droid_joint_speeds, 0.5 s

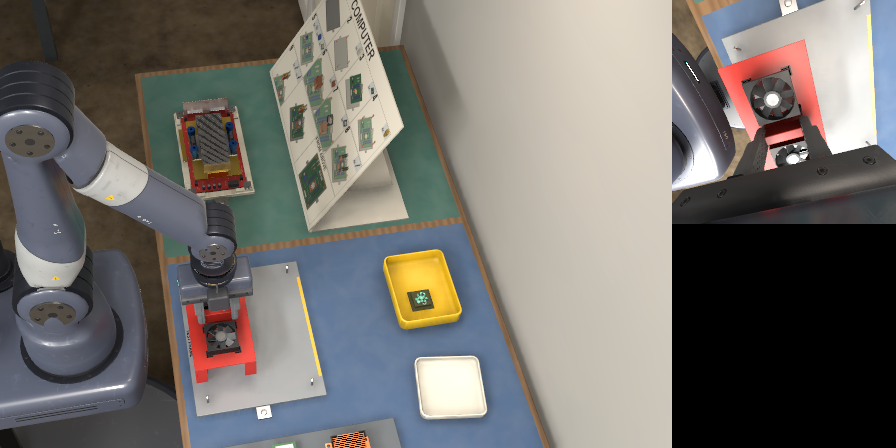R joints 4 10 128 0 42 -94, 297 -17 909, 0 0 -100, 100 0 0, 43. Torso joints 484. Base. Camera 236 -845 2269, 17 57 -80, 98 -21 6

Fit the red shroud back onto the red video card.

[-0.53, -0.17, -0.16, 0.00, 0.33, 0.53, 0.73, 0.000, 0.000, 0.000, 0.000]
